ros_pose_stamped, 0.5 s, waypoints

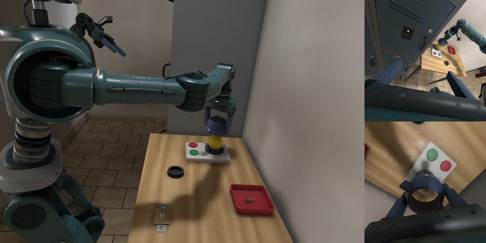R 582 -84 987, 0 0 -100, -45 90 0, 81. L 308 365 1191, 60 -58 -55, -51 -81 29, 110. Base. Camera 67 -835 1386, 40 83 -40, 91 -41 7
right_pose: {position: {x: 0.5819, y: -0.0839, z: 0.9871}, orientation: {x: 0.229, y: -0.973, z: -0.001, w: 0.002}}
right_gripper: {position: 0.0807}
left_pose: {position: {x: 0.3077, y: 0.3654, z: 1.1906}, orientation: {x: 0.863, y: -0.180, z: 0.400, w: 0.252}}
left_gripper: {position: 0.1100}
base: {forward: 0.0000, left: 0.0000, turn_left: 0.000}

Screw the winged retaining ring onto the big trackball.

right_pose: {position: {x: 0.5839, y: -0.0864, z: 0.9516}, orientation: {x: 0.228, y: -0.974, z: -0.001, w: 0.003}}
right_gripper: {position: 0.0709}
left_pose: {position: {x: 0.3077, y: 0.3656, z: 1.1905}, orientation: {x: 0.863, y: -0.179, z: 0.400, w: 0.252}}
base: {forward: -0.0002, left: -0.0001, turn_left: 0.000}
